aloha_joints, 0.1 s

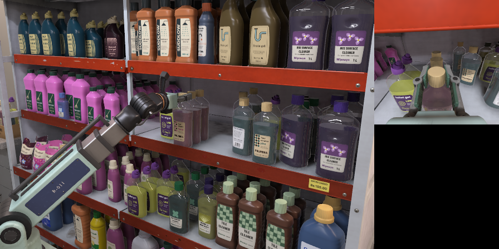R joints 33 128 47 47 46 -49 -34, 642 -240 1301, 100 -1 0, -1 -100 0, 33. Torso joints 467. Base. Camera -413 -1030 1530, 78 57 -25, 59 -81 0
[0.579, 2.239, 0.047, 0.047, 0.804, -0.852, -0.600, 0.34, 0.467, 0.000, 0.000, 0.000]

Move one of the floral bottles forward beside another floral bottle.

[0.579, 2.237, 0.047, 0.047, 0.806, -0.850, -0.602, 0.59, 0.467, 0.000, 0.000, 0.000]
